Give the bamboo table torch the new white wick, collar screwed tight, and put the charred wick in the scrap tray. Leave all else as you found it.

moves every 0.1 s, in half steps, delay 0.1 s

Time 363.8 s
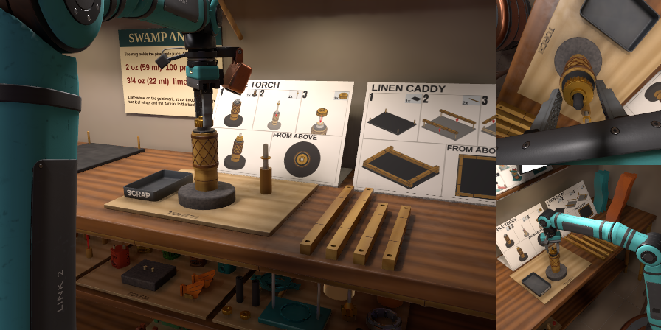C515 R473542500500600500473500596052

R500498498500586500500
hold
hold
hold
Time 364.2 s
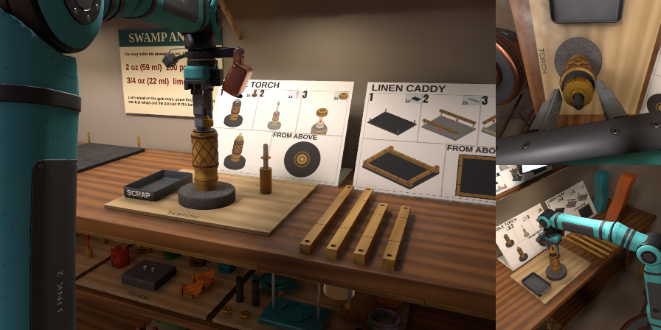C515 R473543500500600500521500598052

R500498498500500500500
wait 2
R500498498500500500460
R500498498500500500460
R500498498500500500460
R500498498500500500490
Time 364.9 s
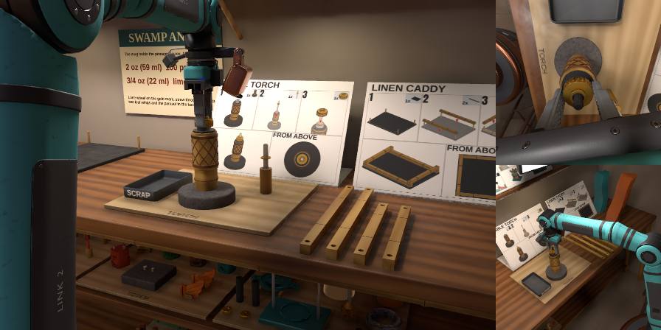C515 R473543500500600500521500598041

R500498498500492500490
R500496498500454500490
R500496498500412500500
R500496498500382500500
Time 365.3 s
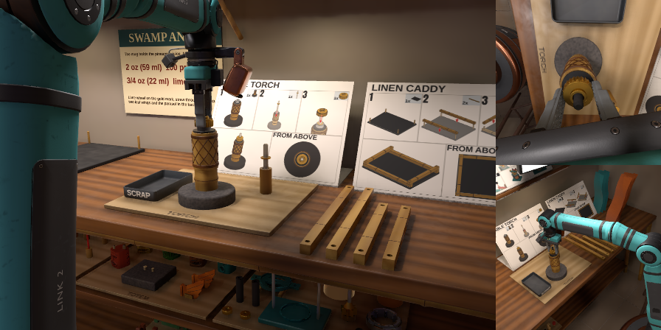C515 R473543500500600500513500599041

R500496498500372500500
R498496498500370500500
R499496497500368500500
R500496497500368500500
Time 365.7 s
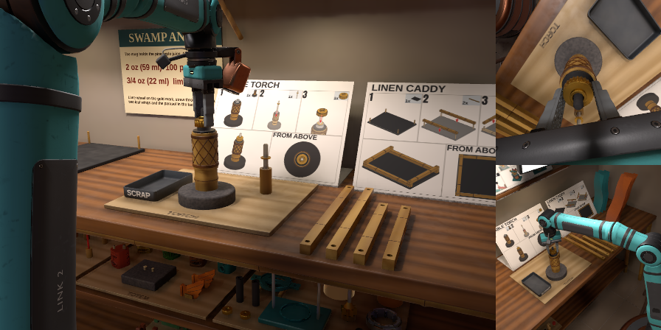C515 R473543500500600500441500581041

R500496497500370500500
R501496497500370500500
R499496498500370500500
R500496498500368500500
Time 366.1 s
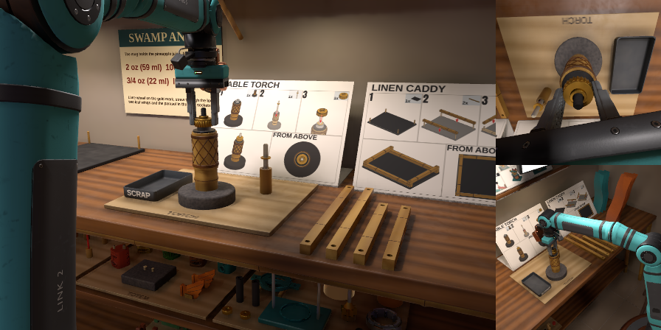C515 R473542500500600500401500513041

R500496498500370500500
R501496498500370500500
R501496498500370500500
R500496497500368500500
